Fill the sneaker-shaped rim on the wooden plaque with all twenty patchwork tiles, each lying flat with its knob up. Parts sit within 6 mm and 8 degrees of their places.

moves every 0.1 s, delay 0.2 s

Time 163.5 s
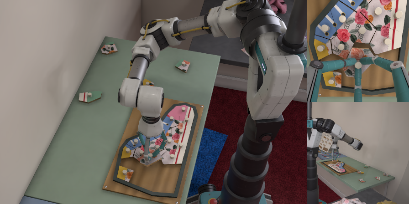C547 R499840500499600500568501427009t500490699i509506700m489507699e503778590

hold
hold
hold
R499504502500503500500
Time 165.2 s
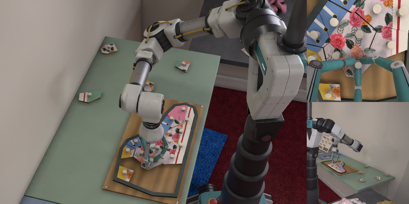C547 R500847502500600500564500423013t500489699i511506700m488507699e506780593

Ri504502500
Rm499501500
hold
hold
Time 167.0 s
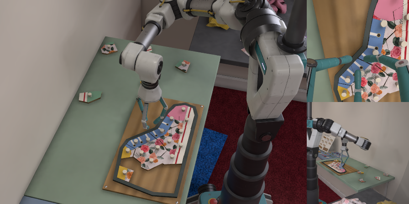C547 R498836544500600500564500423029t500479699i518510700m482510699e525764631

R495500583
R495500584
R495501584
R495502584
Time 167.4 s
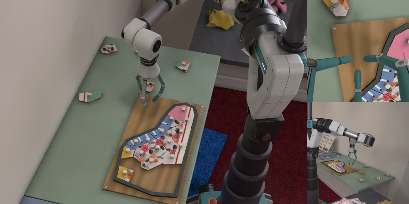C547 R497836572500600500564500423029t500479699i518510700m482510699e544750647

R494502584
R494502584
R495502584
R495502585
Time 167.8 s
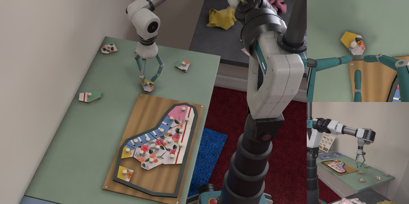C547 R496836604500600500564500423029t500479699i518510700m482510699e560737654

R495503585
R494503585
R494504583
R495505577
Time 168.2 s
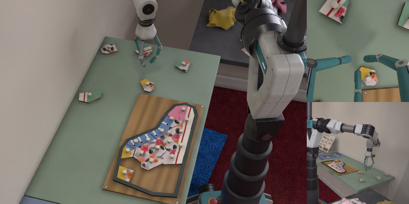C547 R495836628500600499564499423029t500479699i518510700m482510699e569728656

R496506566e513493502
R497511549e509495500
R497517533e505499501
R498521518
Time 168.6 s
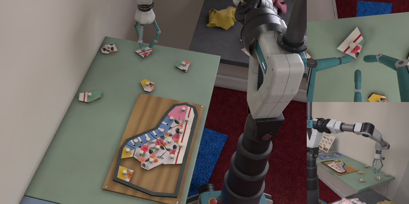C547 R493838651500600499564499423029t500479699i518510700m482510699e571727656

R498519508
hold
R499507501
hold
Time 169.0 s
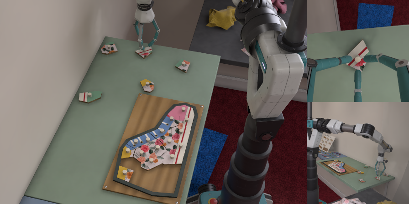C547 R493843655500600500564500423029t500479699i518510700m482510699e569729656

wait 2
R499502501
R499506501
R499512501
R499517501t500502500i496498499m503499500
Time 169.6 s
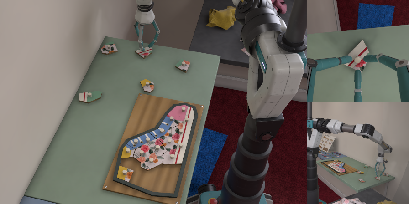C547 R493844655500600500564500423029t500479699i518510700m482510699e569729656

R498518501t500506498i492495497m507496498
R498514502t500501499i497498499m502499499
R499510501t500500501i502501501m499500501
hold
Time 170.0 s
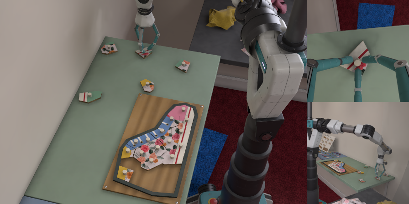C547 R493849655500600500564500423019t500482698i513507698m486508698e567731655

hold
hold
Rt500504500i497499500m503498500
Rt500506500i495497500m505497500
Rt500506500m505497500
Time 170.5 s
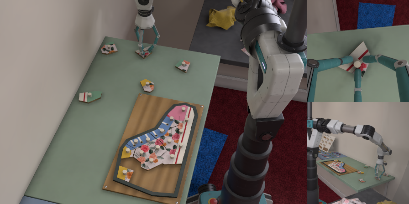C547 R494849655500600500564500423024t500482700i516509700m484509700e567732655

Rt500506500i495497500m505497500
Rt500506500i495497500m505497500
Rt500502500i495497500m506497500
Rt500505498i495497498m506497498
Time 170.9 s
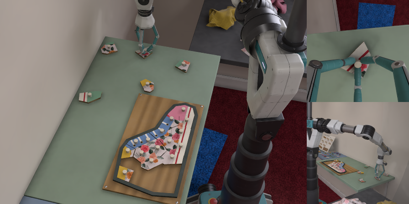C547 R494849655500600500564500423011t500489701i511506700m489506700e567732655

Rt500507497i492496496m508495496
Rm508496496
hold
hold
hold
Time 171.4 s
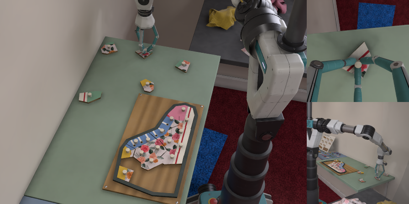C547 R493849655500600500564500423009t500490700i510506700m490506700e567732655

hold
hold
R498503502
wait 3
R498492501
R499481500
R500472495500496500500
R501470485500489500500
R503475470500478500500
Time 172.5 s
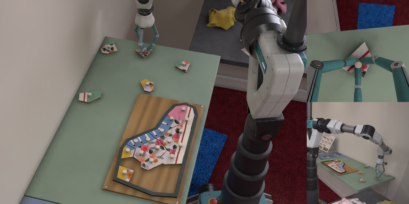C547 R493846655500600500564500423009t500490700i510506700m490506700e569729656

R505482454500467500500
R508489438500456500500
R510494427500449499500
R511498421500445499500
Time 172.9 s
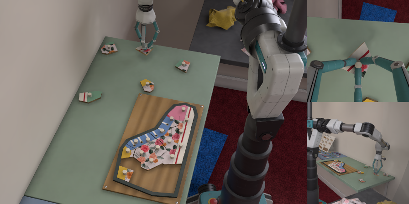C547 R495837644499600500582501443009t500490700i510506700m490506700e572726656

R512499420500443499500
R512500419499443499500
R512499420499443500500
R511500419499443500500
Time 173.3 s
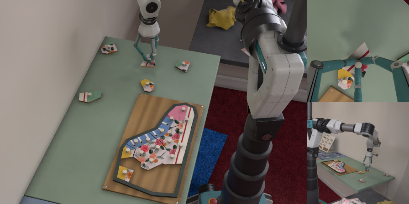C547 R499835617500600501600500504009t500490700i510506700m490506700e568729655

R511500420499443500500
R511500419500443499500
R511500420500443499500e452540481
R511501419500443500500e445541474
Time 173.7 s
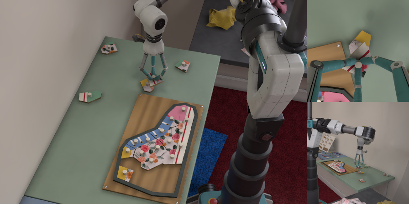C547 R503835590500600500576500565009t500490700i510506700m490506700e557740653

R511501420499443500500e440540465
R512502419499443500500
R512502420500443500500
R512502419500443500500
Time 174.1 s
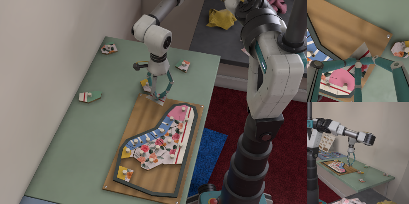C547 R508835558500600500510500599009t500490700i510506700m490506700e538754643

R512502419500443500500
R512502419500443500500
R512503419499443500500
R512503420499443500500
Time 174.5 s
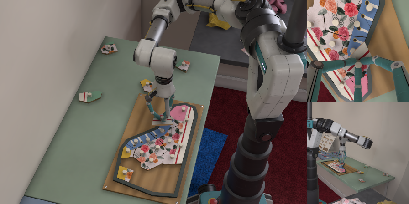C547 R511835534500600500453500588009t500490700i510506700m490506700e516767621

R512504421499444500500
R511503428500449500500
R509505438500456500500
R506508455499468500500
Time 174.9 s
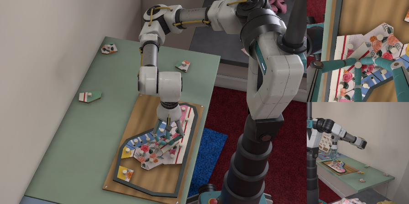C547 R515836507500600500409500541009t500490700i510506700m490506700e500771594

R504513471499478500500
R502518486
R500521495
R499517499
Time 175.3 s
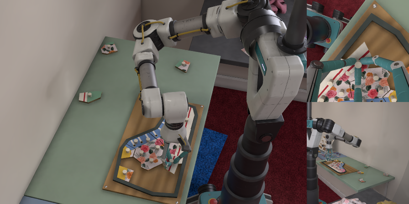C547 R518839491500600500400500503009t500490700i510506700m490506700e496771580

hold
hold
hold
hold
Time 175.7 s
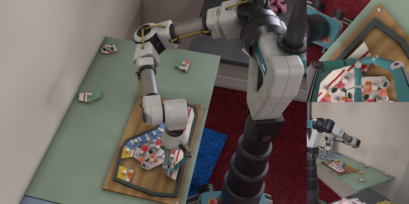C547 R518843490500600500400500503009t500490700i510506700m490506700e497773580

hold
hold
R499500500
R499500500500499500500
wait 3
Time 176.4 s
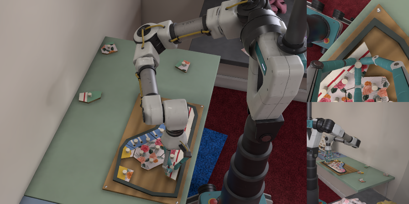C547 R518843490500600500400500502009t500490700i510506700m490506700e497773580

R500504501
R501507502500499500500
R501510502t500505498i493495497m507494497
R500511501
R500510501
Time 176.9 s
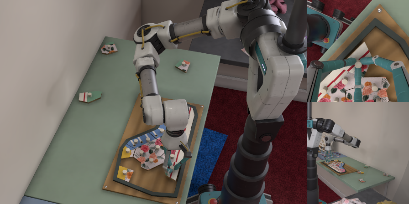C547 R519844490500600500400500501009t500490700i510506700m490506700e497773580

R501508501
R502506502
Rt500504499i495497498m506497498
Rt500501499i498499499m502499499
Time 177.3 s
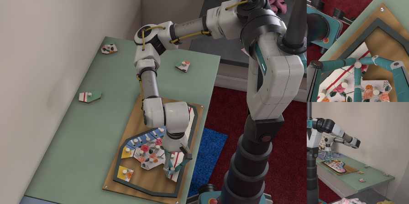C547 R519847490499600500400499501009t500489700i510506699m490505700e497774580

R500502501t500499500i501500500m499500500
Rt500498500i501500500
Rt500498500i502501500m498500500
Rt500497500i502501500m498501500
Rt500494500i504502500m495502500
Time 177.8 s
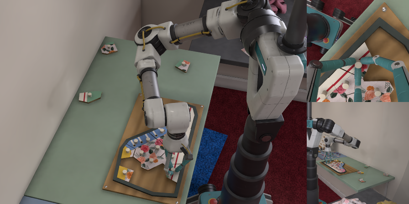C547 R519847491499600500400499501013t500488699i512507700m488507700e498775580

Rt500495500m496502500
hold
Rm500501500
hold
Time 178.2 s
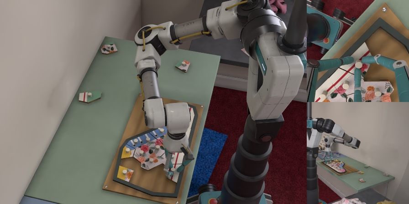C547 R519847491499600500400499501023t500482699i515509700m484509700e498775580

hold
R499492501t500497500i503502500m498501500
R499482502
R498476508500502499500
R496476516500506499500
R494483532500511499500
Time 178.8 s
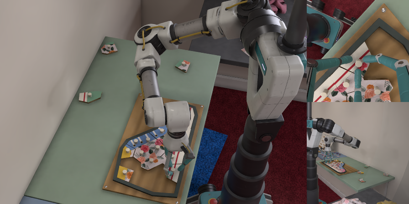C547 R519842491500600500400500501029t500479699i518511700m482510700e497773580

R492490547500516500500
R492496562500521500500
R492498572500525500500
R493499578500528499500
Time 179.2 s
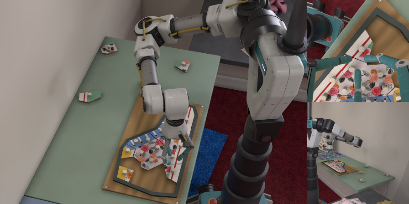C547 R518837502500600500401500514029t500479699i518511700m482510700e500769595

R494499579500528499500
R496499579500528499500
R499500579501528500500
R501500578501528500500
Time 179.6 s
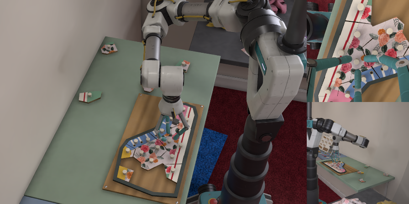C547 R516836531500600499412501548029t500479699i518511700m482510700e515763623

R503500578500528500500
R504500578500528499500
R506501578500528499500
R508501577500528499500
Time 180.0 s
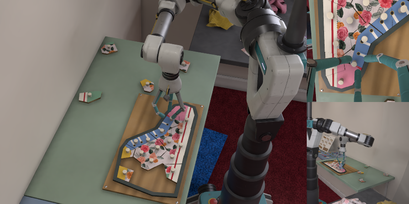C547 R517836554500600499430500571029t500479699i518511700m482510700e539750644

R510501577500528500500
R512502577500528500500
R514502578501528500500
R516503577500528500500
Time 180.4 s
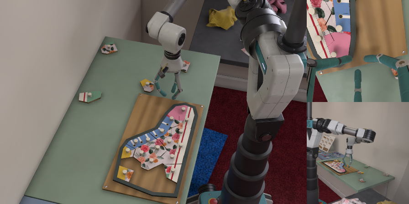C547 R521836583500600499461501592029t500479699i518511700m482510700e564733655

R518503577500528500500e566451498
R520503577500528500500
R521503576500527500500
R521504570500525500500
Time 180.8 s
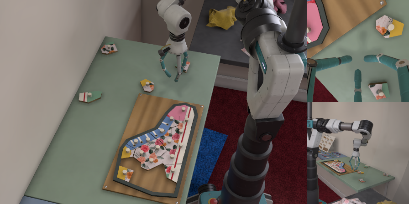C547 R527836608500600499493501600029t500479699i518511700m482510700e585718655

R519506560500522500500
R515512544501516500500
R510517530501510500500
R505519516
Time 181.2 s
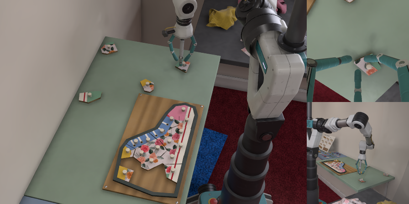C547 R534838629500600499519501598029t500479699i518511700m482510700e596709653

R501518508500502500500
R499513503e503501499
Re507498499
hold
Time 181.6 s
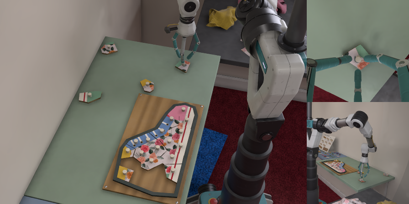C547 R536843633499600499523501597029t500479699i518511700m482510700e595710653

hold
hold
hold
hold
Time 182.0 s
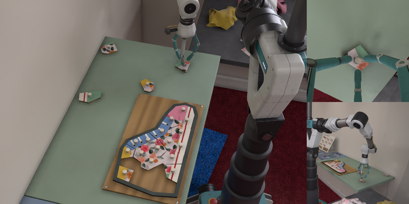C547 R536844633499600499524501597029t500479699i518511700m482510700e595711653

R499508501
R499515501t500502500i498499500m501499500
R499518502t500504499i494497498m506496498
R499516502t500502500i498499500m501499500
R499511502
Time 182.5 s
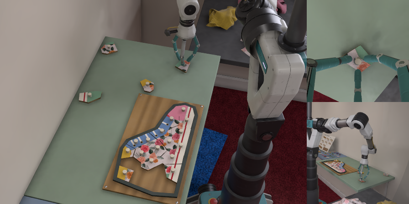C547 R536847633499600499524501597025t500481699i516510699m484509700e593712654

hold
R499504501m499501500
hold
Rt500503500i497498500m503498500
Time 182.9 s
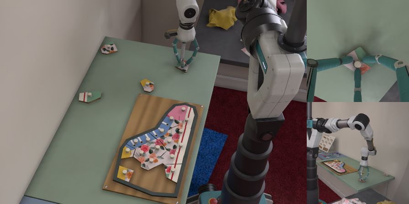C547 R536849633499600499524501597025t500481699i516509700m484509700e591713654

Rt500505500i495497500m505497500
Rt500505500
Rt500505500i495497500m505497500
Rt500505500i495497500m505497500
Rt500505500i495497500m505497500
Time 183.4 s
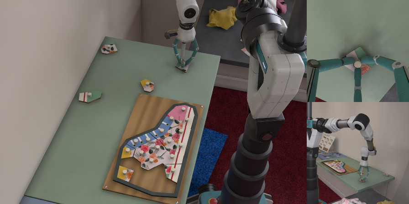C547 R536849633499600499524501597014t500486699i511507700m488507700e591713654

R499502501t500503499i496497498m504498498
Rt500505497i492495496m508496496
hold
Rt500505498i493496497
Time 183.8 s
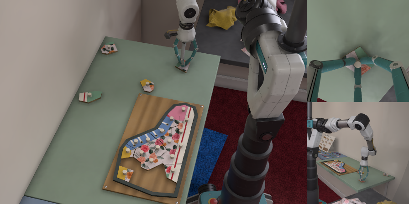C547 R536849633499600499524501597010t500488699i510506700m490506700e591713654

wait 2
R499491501
R499480500
R497472495500497500500
R495470486500493499500
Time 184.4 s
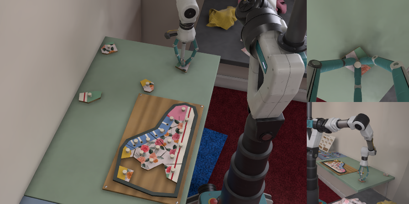C547 R536848633499600499524501597010t500488699i510505700m490505699e593712654

R490476471500485499500e510493497
R486482457500478499500e500502501
R482490442500471500500
R480494432500467500500
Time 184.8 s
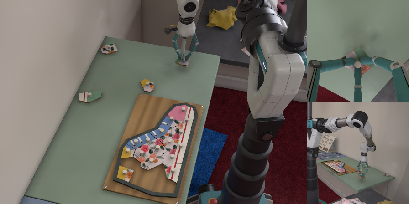C547 R533837625500600500509500600010t500488699i510505700m490505699e594710653

R480497426500464500500
R480498424500463500500
R480499424500462500500m506496498
R480500423500462500500
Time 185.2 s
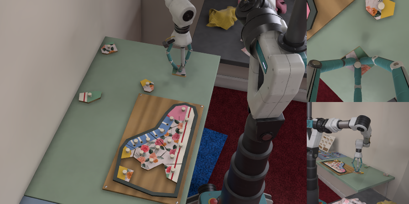C547 R528835604500600500475500597010t500488699i510505700m490505699e580720656

R481500423500463500500
R481500423500463500500
R482500423500463500500e417556465
R482500423500462500500
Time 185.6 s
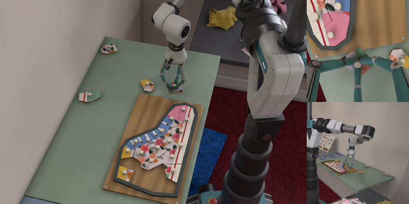C547 R521835577500600500436500577010t500488699i509505699m490505700e556740653

R483501423500462500500
R484501423500462500500
R485502423500463500500
R485502422500463500500
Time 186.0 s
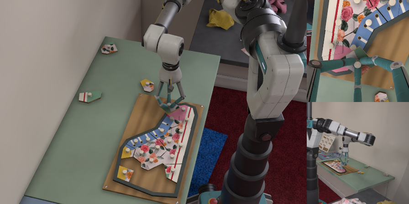C547 R516835551500600500409500541010t500488699i509505699m490505700e529756637

R485502422500463501500
R485503422500462501500
R486503422500462500500
R487503423500463500500
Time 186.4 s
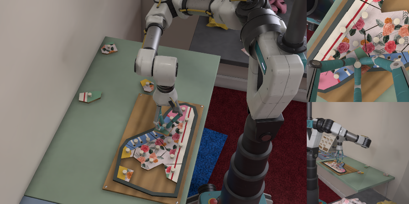C547 R510835525500600501400500499010t500488699i509505699m490505700e507765612

R489504430499466500500
R491505440499471500500
R493509457499479500500
R495513472499486500500
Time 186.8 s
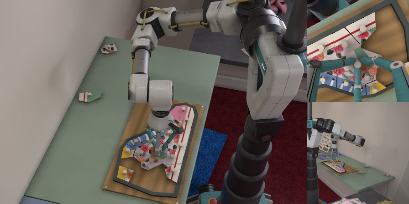C547 R506836497500600501411500454010t500488699i509505699m490505700e496767587

R496519486499492501500
R498521495
R499516499
R499509501
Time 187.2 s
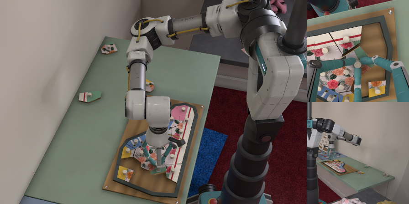C547 R505841489499600501418500443010t500488699i509505699m490505700e494768580

hold
hold
hold
R499504500
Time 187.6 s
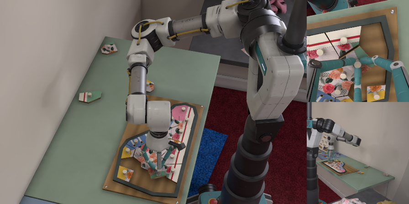C547 R505843489499600500418499443010t500488699i509505699m490505700e495769580

R499507500500501499500
R499510500
R499512501
R500511502
R501508503
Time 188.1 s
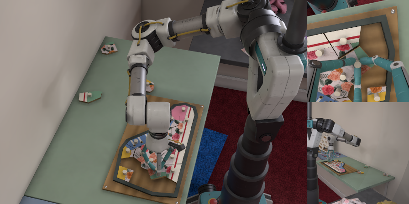C547 R505845489500600500417500444010t500488699i509505699m490505700e495770580

R501505503
Rt500503499i494498498m505497498
Rt500501499i498499499m502499499
Rt500499500i501500500m499500500
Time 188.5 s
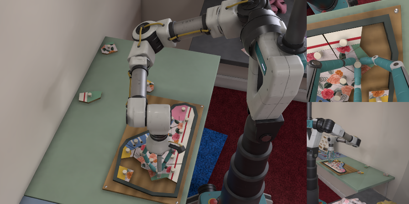C547 R505847489500600500417500444010t500488699i509506699m490505700e496771580

Rt500498500m499500500
Rt500498500i502501500m498501500
Rt500497500i502501500m498501500
Rt500497500i504502500m497502500
